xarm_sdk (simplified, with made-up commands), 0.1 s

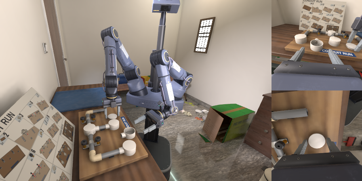R 403 -240 39, 0 0 -100, -60 80 0, 68. L 483 -41 52, 66 -72 -24, -74 -68 0, 84. Base. Camera 1032 40 478, -91 -19 -36, -22 97 4
right.set_servo_cartesian([403.0, -240.4, 39.2, -180.0, 0.2, -143.3])
right.set_gripper_position(527)
left.set_servo_cartesian([483.0, -40.7, 52.4, -179.4, -76.3, -48.0])
left.set_gripper_position(649)
base.move(0.0, 0.0, 0.0)

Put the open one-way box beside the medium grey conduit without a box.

right.set_servo_cartesian([403.3, -240.4, 41.4, -179.9, 0.2, -143.3])
left.set_servo_cartesian([482.9, -40.7, 52.4, -179.5, -76.4, -47.9])
base.move(-0.1, 0.1, 0.0)
